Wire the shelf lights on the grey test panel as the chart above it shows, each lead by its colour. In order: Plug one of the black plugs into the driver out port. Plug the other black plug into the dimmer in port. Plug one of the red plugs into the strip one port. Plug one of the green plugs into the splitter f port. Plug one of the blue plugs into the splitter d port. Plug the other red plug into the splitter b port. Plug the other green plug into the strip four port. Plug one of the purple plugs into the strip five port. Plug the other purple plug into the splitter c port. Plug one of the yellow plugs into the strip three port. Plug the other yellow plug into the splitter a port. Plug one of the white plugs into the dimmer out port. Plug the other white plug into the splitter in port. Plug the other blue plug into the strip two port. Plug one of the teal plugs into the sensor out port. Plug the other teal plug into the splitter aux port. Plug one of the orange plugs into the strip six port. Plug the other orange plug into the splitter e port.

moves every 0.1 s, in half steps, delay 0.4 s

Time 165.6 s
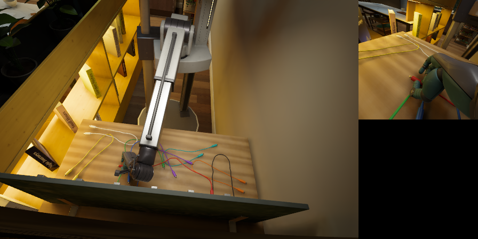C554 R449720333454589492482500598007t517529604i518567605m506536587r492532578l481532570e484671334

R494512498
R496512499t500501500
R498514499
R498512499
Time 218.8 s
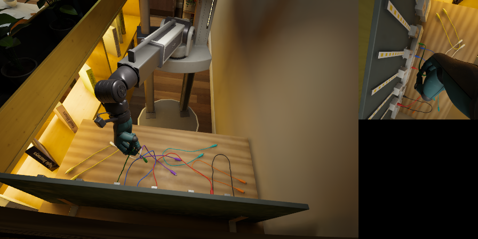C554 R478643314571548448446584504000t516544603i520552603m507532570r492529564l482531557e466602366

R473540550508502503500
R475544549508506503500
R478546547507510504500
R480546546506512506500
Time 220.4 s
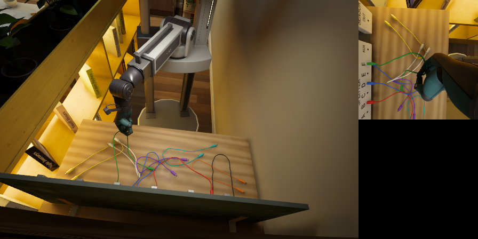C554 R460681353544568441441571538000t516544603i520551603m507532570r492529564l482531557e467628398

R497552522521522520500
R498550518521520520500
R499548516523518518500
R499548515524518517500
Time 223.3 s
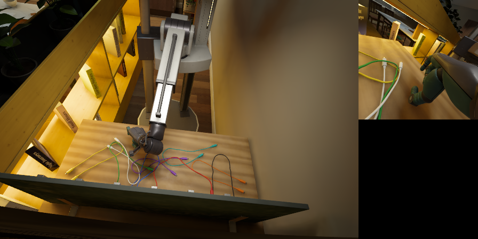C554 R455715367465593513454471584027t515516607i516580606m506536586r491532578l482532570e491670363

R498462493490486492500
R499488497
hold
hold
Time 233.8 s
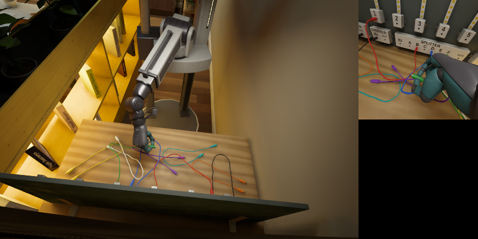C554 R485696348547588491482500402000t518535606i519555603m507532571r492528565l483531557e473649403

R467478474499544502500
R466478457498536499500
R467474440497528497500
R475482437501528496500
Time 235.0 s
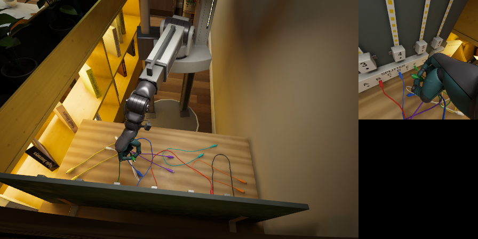C554 R469676324532588466418508444000t518535606i519555603m507533570r492529564l483531557e480631382

R505518468505542485500
R500516462504530489500
R499514460503518492500
R498508468501510496500
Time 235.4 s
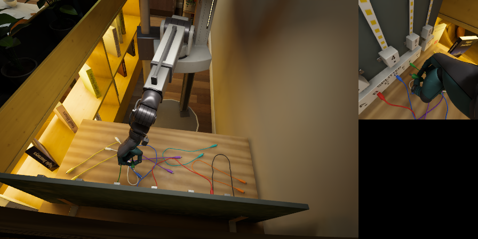C554 R469681318528588461404522482000t518535606i519555603m507533570r492529564l483531557e486632370

R499504478
hold
hold
hold
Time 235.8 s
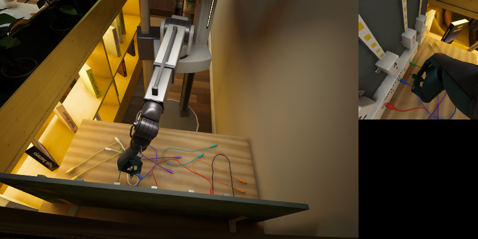C554 R469685310525587457405531505000t518535606i519555603m507533570r492529564l483531557e487633358

hold
hold
hold
hold
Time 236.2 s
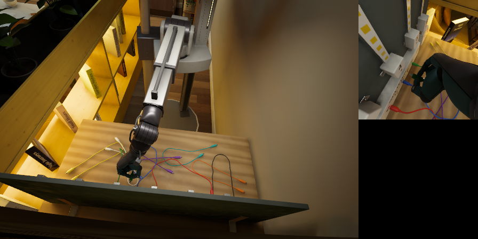C554 R469685307525587457405531507000t518535606i519555603m507533570r492529564l483531557e487634355

R497500491t502522483i505480483
R496500482498500499500t502522482i505479482
R497500478
R497502478
R498500480
R499500483
R499500485
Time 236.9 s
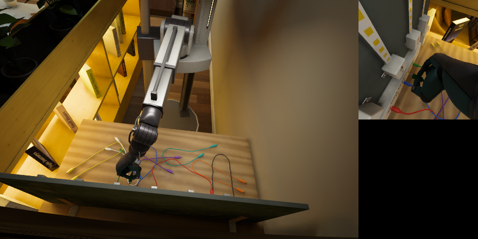C554 R469685305525586456405531507000t518535606i519555603m507533570r492529564l483531557e487634354

R498500487
hold
hold
hold
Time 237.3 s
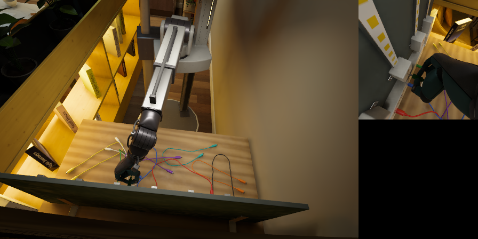C554 R468685301525586456405531506000t518535606i520555603m507533570r492529564l483531557e486634349

hold
hold
R502502494
R503502492t505525478i506476478
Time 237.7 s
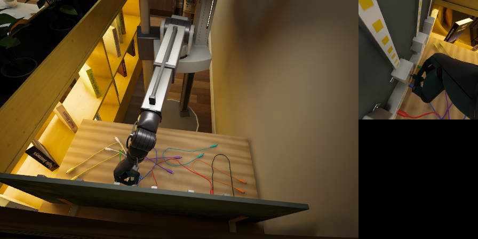C554 R468685300525586456405531507000t517536606i520555603m507533570r492529564l483531557e486634348

R504502489t505526477i506476477
R503502486
R503504484t505526477
R504504482i507476476
R504504480
R503504480
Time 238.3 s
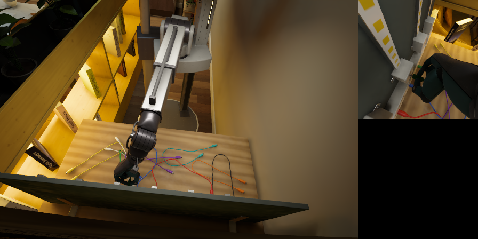C554 R468685300525586456405531507000t517536606i519555603m507533570r492529564l483531557e486634348

R501504477
R502504482
R501504484
R503504486
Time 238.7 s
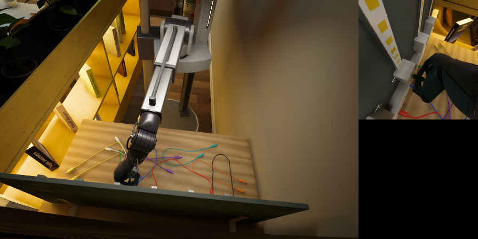C554 R468685299525586456405531507000t516537605i519556603m507533570r492529564l483531557e486634347

R503504492
R503504497
R502504501
R502502501
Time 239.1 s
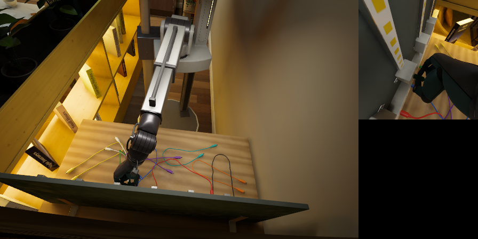C554 R468685298525586456405531507000t516537605i519556603m507533570r492529564l483531557e486634346

hold
hold
Rt502515490i503485490r500500499
Rt499500500i500501500r500499500
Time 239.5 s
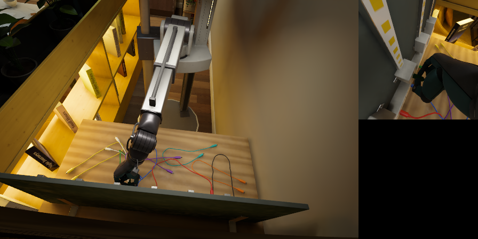C554 R468685298525586455405531507000t517537605i519556603m507533570r492529564l483531557e486634347

Rt500499500r499500500
Rr500500499
Rt501499499i499500500r500501499
hold
Rt500495500i499504501m500500501r500500501l500500501
Rt500491499i498509502m500502505r499500503l500499505
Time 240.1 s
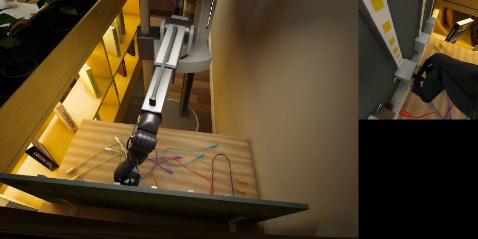C554 R468685299525586456405531506000t517535606i519558603m507533570r492528565l483531557e486634347

Rt499491499i498511502m500501510r499499506l499500508
Rt500497499i499507502m499502512r499502509l500500506
R498500499i500501500m500501507l500502509
Rt501503499m500502505r500502505
R497496501i500498500m500501503r500501503
R496488507r500501502
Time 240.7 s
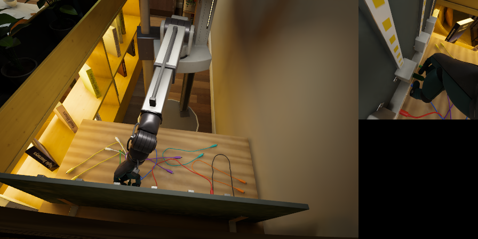C554 R469685298525586456405531506008t517527605i518566605m507534574r492529568l483530561e486634347

R490478516499496502500m499501503l500501502
R482470530501490504500
R473468544502482507500m500501503
R462474555501472511500
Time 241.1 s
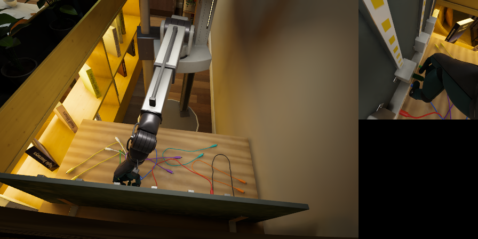C554 R468685299525586456405531506008t518528604i518567605m507535583r492531577l482532568e486634347

R459482560499466515500
R458488562499464515500l500500501
R458492562499464515500
R458496562497464514500
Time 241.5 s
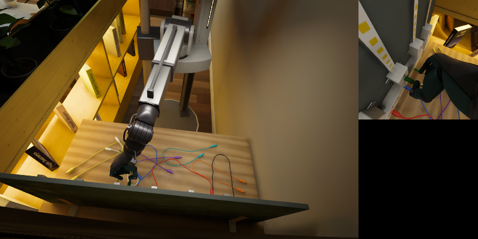C554 R464679305526587458404528499007t518529604i518567605m506536586r492532578l482532570e483629354

R459500560497464514500
R459506558497464514500
R462514555496466513500
R466524550494470511500
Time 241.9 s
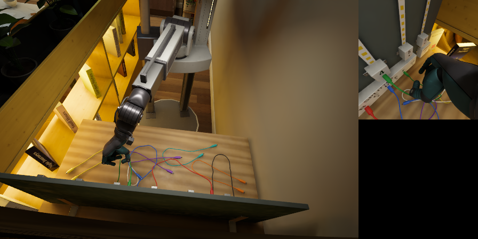C554 R455676319527590465405518473007t518529604i518567605m506536587r492532578l482532570e474628372

R471528543495474509500
R476526532497480508500
R484520522498486506500
R491516514499492504500
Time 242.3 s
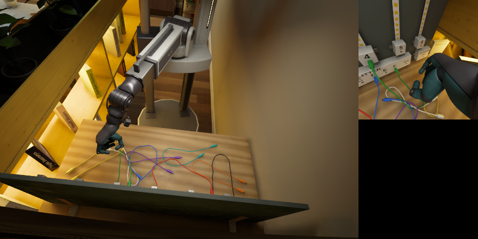C554 R447677332526592469415507448007t518529604i518567605m506536587r492532578l482532570e465630388

R496508507499496502500
R497502501500498500500
R501502498
hold
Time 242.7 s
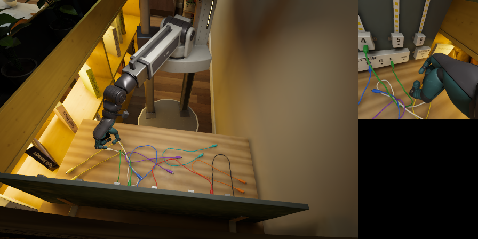C554 R441683340526592471424501435007t518529604i518567605m506536587r492532578l482532570e459636398

hold
hold
R504496499500496500500
R510492501502490501500
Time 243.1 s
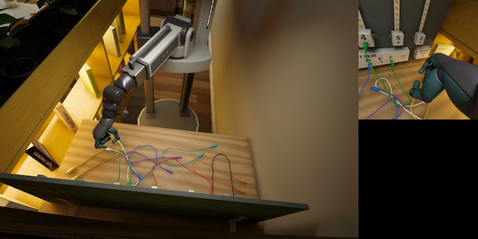C554 R441684341526592471425500433007t518529604i518567605m506536587r492532578l482532570e458637399

R516486503502480501500
R523480506501468503500
R533476509503458503500
R540476512503452503500
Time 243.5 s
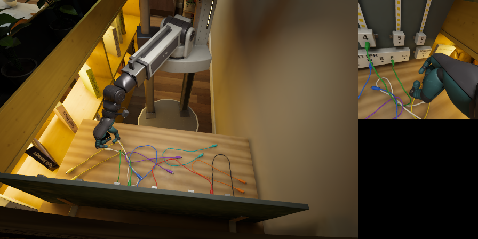C554 R441683342527592472427500432007t518529604i518567605m506536587r492532578l482532570e458637399

R542478512503448503500
R543486510503446503500
R545496511501444504500
R544506513501444504500
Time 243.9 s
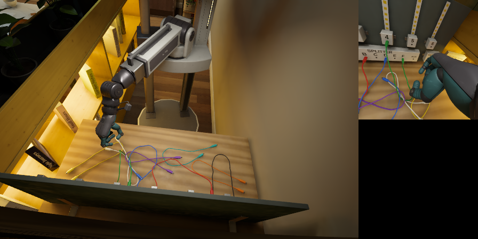C554 R448679344530593481447500415007t518529604i518567605m506536587r492532578l482532570e457633400

R544518513501444504500
R547530512501446503500
R545548511501448503500
R542564512501450504500
